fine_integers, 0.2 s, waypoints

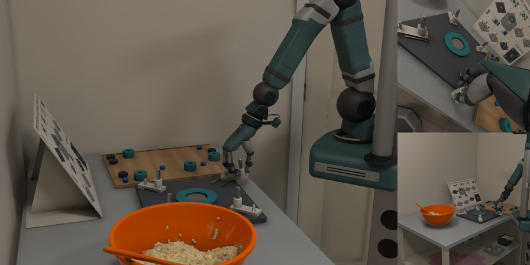R 317 266 56, -13 -12 -99, 71 68 -17, 17, tips 15 28 124, 23 59 125, 7 61 125. Base. Camera -313 1590 606, 48 -83 -28, -86 -50 0
31717,26570,5626,-12098,-28133,2433,1653,1459,2843,12427,2338,5901,12476,690,6090,12536,0,0,0

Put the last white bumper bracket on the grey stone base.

31732,27182,5315,-12145,-28141,2432,64,1564,3323,12326,2279,5873,12475,683,5893,12470,21,1,5
